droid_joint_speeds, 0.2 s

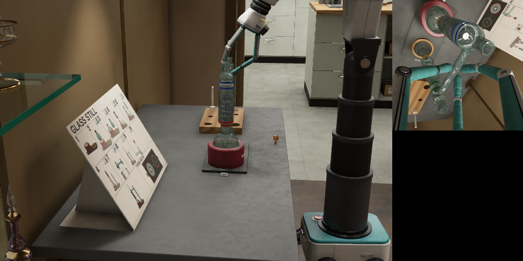R joints 102 -1 -102 100 -107 83 -70, 456 159 296, 45 -3 -89, 89 -10 45, 15, tips 0 -18 199, 10 6 198, -10 6 198. Torso joints 448. Base. Camera 488 1763 648, 4 -94 -33, -100 -4 -1

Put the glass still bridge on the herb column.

[-0.04, -0.01, -0.04, 0.00, -0.04, -0.02, 0.02, 1.00, 0.000, 0.000, 0.000, 0.000, 0.000, 0.000, 0.000, 0.000, 0.000, 0.000, 0.000, 0.000, 0.00]
